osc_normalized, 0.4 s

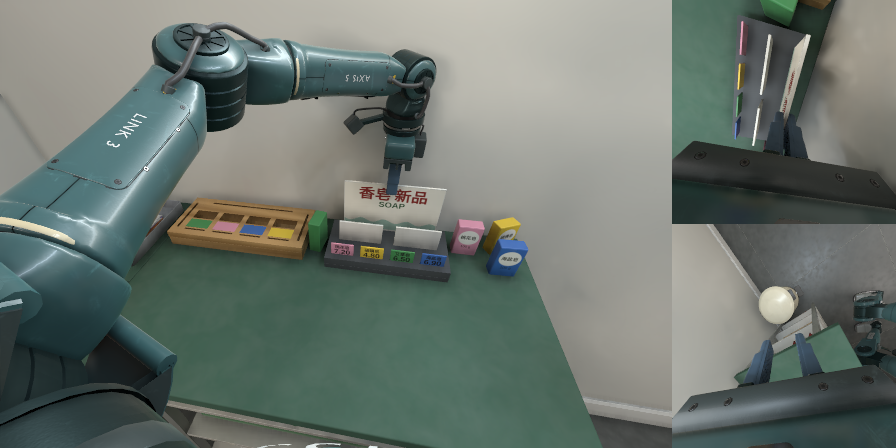R 446 -263 184, 20 -8 -98, -98 3 -20, 32. L 605 203 146, 3 3 -100, 94 35 4, 4. Base. Head 30 40. Camera 103 43 483, 66 38 -64, 50 -87 0

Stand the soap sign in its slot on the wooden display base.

[0.000, 0.000, 0.000, 0.000, 0.000, 0.000, 0.41, -0.001, 0.002, 0.064, 0.000, 0.000, 0.000, 0.93, 0.000, 0.000, 0.000, 0.000, 0.000]
